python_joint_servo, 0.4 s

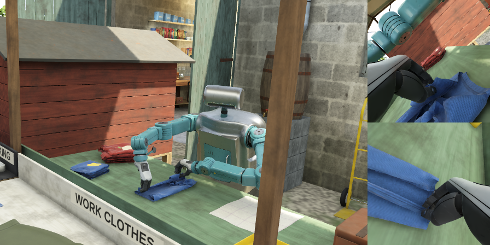R joints 103 -5 -86 26 96 -78 -43, 657 -30 32, -10 -34 -94, 26 90 -35, 0, tips 15 43 122, 20 56 125, 4 53 124. L joints 77 43 -80 121 96 -25 -30, 414 -30 47, 2 -54 -84, -3 84 -54, 0, tips 16 -44 122, 20 -59 125, 5 -55 124. Torso joints 167. Base. Camera 1714 1291 718, -69 -70 -20, -72 69 6
right.servo_j([1.799, -0.094, -1.497, 0.460, 1.680, -1.363, -0.757])
right.gripper.move(0.000)
right.move_thumb(0.015, 0.043, 0.122)
right.move_index(0.020, 0.056, 0.125)
right.move_middle(0.004, 0.053, 0.124)
left.servo_j([1.350, 0.756, -1.399, 2.114, 1.673, -0.442, -0.523])
left.gripper.move(0.000)
left.move_thumb(0.016, -0.044, 0.122)
left.move_index(0.020, -0.059, 0.125)
left.move_middle(0.005, -0.055, 0.124)
torso.move(0.167)
base.move(0.000, 0.000, 0.000)

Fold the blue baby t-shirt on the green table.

right.servo_j([1.802, -0.148, -1.505, 0.377, 1.669, -1.374, -0.785])
right.move_thumb(0.018, 0.063, 0.113)
right.move_index(0.020, 0.039, 0.118)
right.move_middle(0.005, 0.048, 0.121)
left.servo_j([1.306, 0.773, -1.373, 2.106, 1.749, -0.432, -0.629])
left.gripper.move(0.001)
left.move_thumb(0.018, -0.062, 0.114)
left.move_index(0.020, -0.041, 0.118)
left.move_middle(0.005, -0.049, 0.121)
